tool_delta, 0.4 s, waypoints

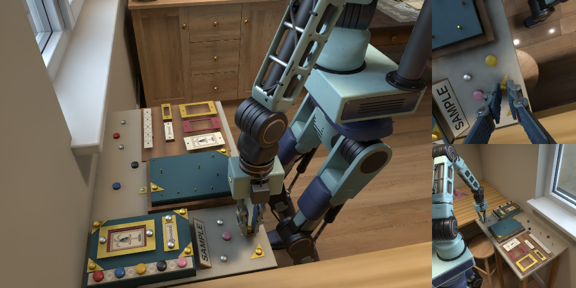R 74 607 441, 0 100 0, 99 0 15, 12. Base. Camera 632, 0 65 76, 100 0 0

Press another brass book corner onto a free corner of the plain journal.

R532496441500500500488 B500500500
